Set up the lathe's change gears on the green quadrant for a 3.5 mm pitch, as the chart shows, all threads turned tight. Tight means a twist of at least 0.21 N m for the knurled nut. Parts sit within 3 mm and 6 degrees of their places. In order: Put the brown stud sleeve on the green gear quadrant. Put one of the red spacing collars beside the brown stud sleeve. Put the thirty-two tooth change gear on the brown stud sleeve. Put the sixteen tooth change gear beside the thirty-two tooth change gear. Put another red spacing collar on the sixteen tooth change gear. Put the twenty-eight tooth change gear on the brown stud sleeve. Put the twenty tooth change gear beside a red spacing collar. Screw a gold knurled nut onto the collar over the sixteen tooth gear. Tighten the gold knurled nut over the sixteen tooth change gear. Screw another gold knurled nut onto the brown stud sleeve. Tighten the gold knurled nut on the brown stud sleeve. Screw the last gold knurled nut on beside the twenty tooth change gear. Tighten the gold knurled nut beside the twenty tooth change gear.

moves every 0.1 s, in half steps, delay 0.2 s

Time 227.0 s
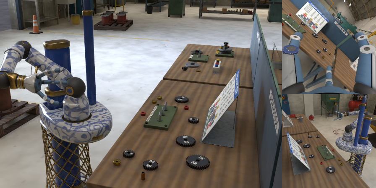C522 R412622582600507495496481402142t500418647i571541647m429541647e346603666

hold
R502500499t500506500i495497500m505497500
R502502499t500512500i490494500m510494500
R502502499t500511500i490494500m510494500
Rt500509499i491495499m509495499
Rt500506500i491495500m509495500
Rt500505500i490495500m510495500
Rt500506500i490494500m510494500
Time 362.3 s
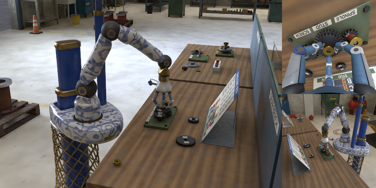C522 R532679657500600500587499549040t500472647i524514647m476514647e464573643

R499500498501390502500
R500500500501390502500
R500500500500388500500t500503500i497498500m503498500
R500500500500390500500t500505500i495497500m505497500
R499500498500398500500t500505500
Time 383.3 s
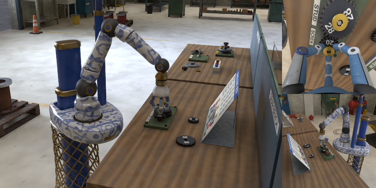C522 R528679639499600500582500442025t500479646i518510646m482509646e462573661

R501498502500620500500e505510535
R501498502499620498500
R501498502499620498500
R501498502500620500500i482489490m521490489e512520545
R501498502501620502500
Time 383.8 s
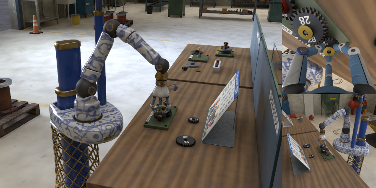C522 R528679639500600500484500401025t500480645i517511646m481510646e464575670

R501498502500620500500t500509496i486492493m516492492
R501498502500620500500t500503499i494497498m505496498e516532551
R501498502500612500500t500499500i499500500m499499500
R501498502500568500500t500498500i499501499m498499500
R499500503500516500500t500498500i499501499m497499500
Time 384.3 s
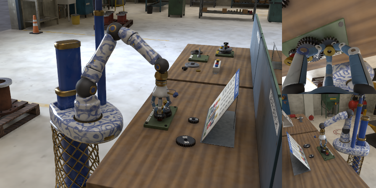C522 R528679639500600500404500472026t500480645i519511647m482511646e468582682

R498502501501454502500t500497500i499501499m497500500
R497500499501404502500t500496500i501502499m496502500
R499500498500382500500t500497500
R499500498499380498500e485474455
R500500500500380500500t500499500i502500500
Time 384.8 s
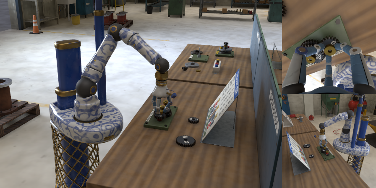C522 R528679639500600500406500467033t500476646i521514647m478512647e468581681

R499498498500380500500t500498501
R499498498500380500500m500501500
R500500500500380500500t500498501
R500500500500380500500e494490468
R499498498502380499500
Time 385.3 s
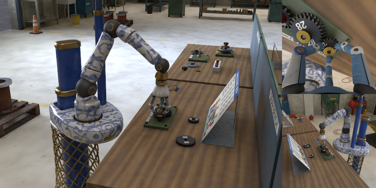C522 R528679639500600500489500401038t500473646i523514646m476513647e464575669

R499498498502380499500
R502500499500380500500
R500500500500380500500e498496482
R500500500500380500500
R500500500500380500500
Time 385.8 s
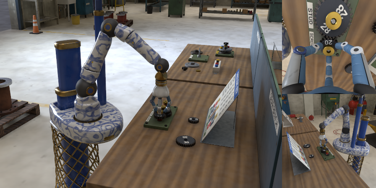C522 R528679639500600500585500447039t500473647i524514646m476514647e462572661

R499500498500380500500
R499498498500378500500
R500498500500378500500
R500500500500380500500
R500500500500380500500e500500493
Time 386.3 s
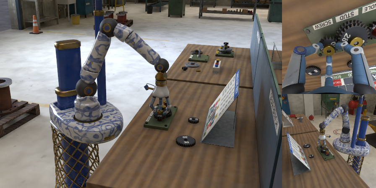C522 R528679639500600500585500553039t500473647i524514646m476514647e461571655

R500500500500380500500
R500500500498380501500
R499498498500380500500
R500498500500380500500t500503500i498499500m503498500
R500500500500380500500t500505500i496498500m505497500
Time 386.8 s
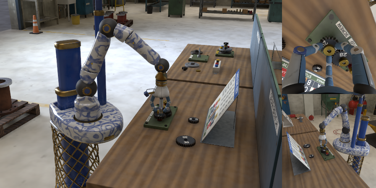C522 R528679639500600500488500599039t500472647i524514646m476514647e461571652

R500500500500388500500t500505500
R500500500500430500500t500505500i496497500m505497500
Rt500504500i496497500
R500500500500496500500t500501500i500499500m502499499
Rt500506497i492495496m509495495
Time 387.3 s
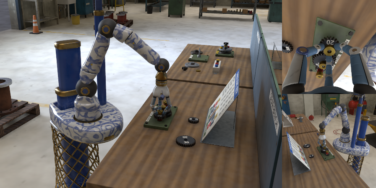C522 R528678639500600500411500546030t500478647i520512646m480511647e460571648

Rt500511494i485491492m516491491
R499500498500510500500t500513494i483490491m519490490
R499500498500550500500t500514493i482489490m520490489e500500512
R500498500500594500500i481489490m520489489
R500498500500618500500
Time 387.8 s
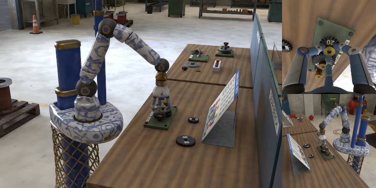C522 R528679639500600500414500551025t500480646i519511646m481510646e460571648

R500498500500622500500t500514493
R500498500500622500500
R500498500500620500500e502502518
R500498500500620500500
R501498502500620500500
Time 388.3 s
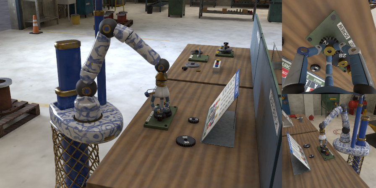C522 R528679639500600500504500600025t500480646i519510646m482510646e461571651

R501498502500622500500t500515493i480491489
R501498502500622500500
R501498502500620500500e502502522
R501498502500620500500
R501498502500620500500
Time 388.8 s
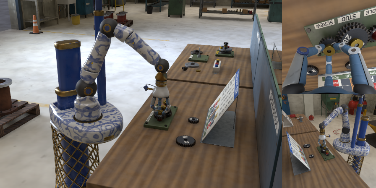C522 R528679639500600500592500539025t500480646i519510646m482509646e461572655

R501498502500620500500
R503498501500620500500e505506527
R503498501500622500500
R504498502498620501500
R503498501500620500500
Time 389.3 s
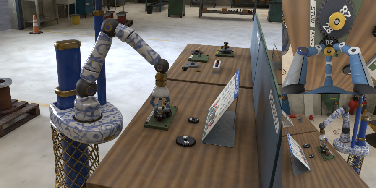C522 R527679639500600500576501435025t500480646i518510645m482509646e462573661

R503498501499620498500e505510535
R503498501499622498500
R503498501500622500500
R503498501500620500500e512522545
R501498502500618500500
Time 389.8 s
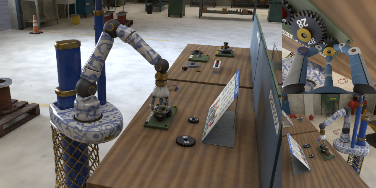C522 R528679639500600500473500404025t500480646i518511645m481509646e464575670

R501498502500622500500t500511495i486492493m516492492
R500498500500622500500t500503499i495497498m505496498
R501498502500612500500t500499500i499500500m499499500e518534550
R501498502500568500500t500498500i500501500m498500500
R501500502500516500500t500498500i500501500m498500500
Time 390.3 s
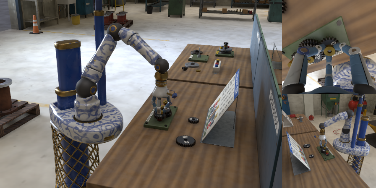C522 R528679639500600500402500481027t500480646i520512646m481511647e467581681

R498500501500452500500t500497500i500501499m498500500
R497500499498404501500t500496500i501502499m496501500
R499500498500384500500
R501500497500380500500
R501498497500380500500t500498500i501500500m499502500
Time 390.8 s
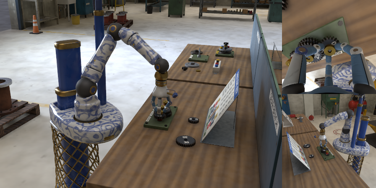C522 R528679639500600500410500456034t500476646i522514646m478511647e467581682

R500498500500378500500e489482460
R500500500500378500500t500498501
R499500498500380500500i501500501
R499498498500380500500m500501500
R500498500500380500500e493490471
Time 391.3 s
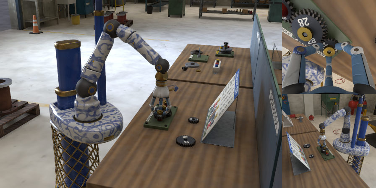C522 R528679639500600500501500400038t500473646i523514646m476513647e464575669

R500500500500380500500
R500500500500380500500
R499500498501382502500
R500500500501380502500e498496482
R500500500500380500500
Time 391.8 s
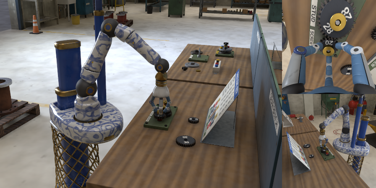C522 R528679639500600500591500458039t500472647i524514647m476514647e462572661

R500498500500380500500
R499498498500380500500
R499500498501380502500
R500500500501380502500e500500488
R500500500500378500500
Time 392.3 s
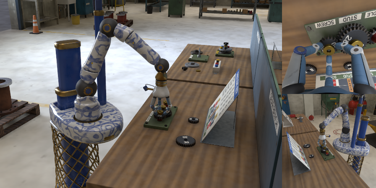C522 R528679639500600500578500563039t500472647i524514647m476514647e461571655

R500500500500380500500
R500500500500380500500
R500500500500380500500
R500498500500378500500t500504500i498498500m503498500
R499498498500378500500t500506500i496497500m505497500e500498493
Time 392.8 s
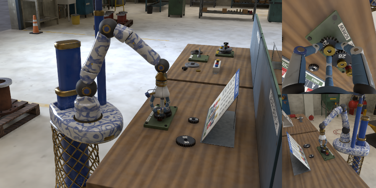C522 R528679639500600500477500597039t500472647i524514647m476514647e461571651

R500500500501388502500t500506500i496497500
R498500501500430500500t500505500i495497500m505497500
R499500498500474500500t500501499i499499499m501499499
Rt500506497i492495496m509495496
Rt500512494i486491492m516492492
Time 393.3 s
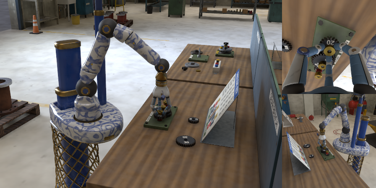C522 R528679639500600500410500544029t500479647i520512647m480511647e460571649

R500500500500510500500i487492494m515493493
R500498500500550500500
R500498500500594500500i487493494
R500498500499616498500t500511495i485492493m515491492
R500498500499622498500t500513494i483491491m516490491
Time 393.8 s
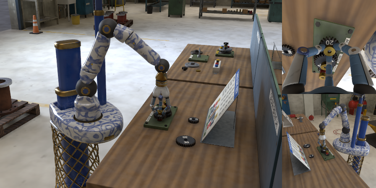C522 R528679639500600500424500565026t500480646i519510646m482511646e461571649

R500498500500622500500t500514494i481490490m518489490e502502518
R500498500500622500500t500515493i480490489
R501498502500620500500m518488489
R501498502500620500500i480491490
R501498502500622500500e502502518
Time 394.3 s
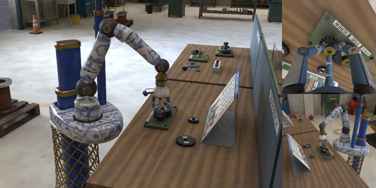C522 R528679639500600500525500597025t500480646i519510646m483510646e461571652

R501498502499620498500
R501498502499620498500
R501498502500620500500e504504521
R503498501500620500500
R503498501500620500500
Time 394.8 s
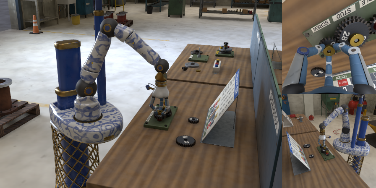C522 R527679639500600500598500519025t500480646i519510646m482510646e461572656

R503498501499622498500
R503498501499622498500e504506528
R503498501500622500500
R503498501500620500500
R503498501499620498500e504510533
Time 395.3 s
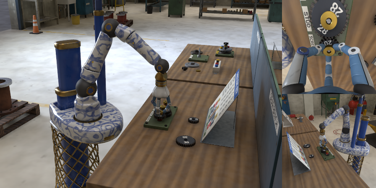C522 R527679639500600500560500420025t500480646i518510646m481509646e463573663

R501498502499620498500i483490491m521491489
R501498502500620500500
R500498500500620500500e512520545
R501498502500622500500
R501498502500622500500t500511495i486492493m515491492
